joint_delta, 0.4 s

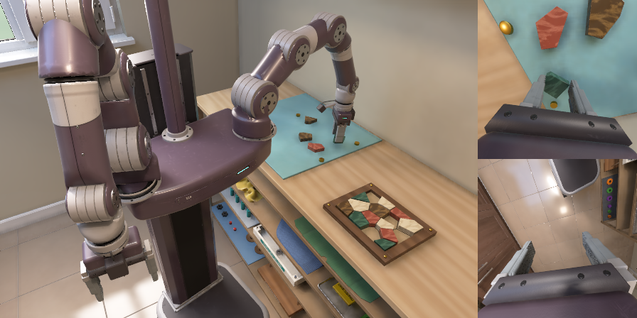R joints 31 -6 31 132 1 23 -17, 247 -301 1067, 0 0 -100, 26 96 0, 94. L joints 91 52 18 81 0 30 -41, 50 639 917, 0 0 -100, -77 64 0, 47. Torso joints 817. Base. Camera 680 -346 1645, -63 48 -60, 62 78 -2

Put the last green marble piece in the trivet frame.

R500501500499500500500500 L425423530584498463668496 B500500500
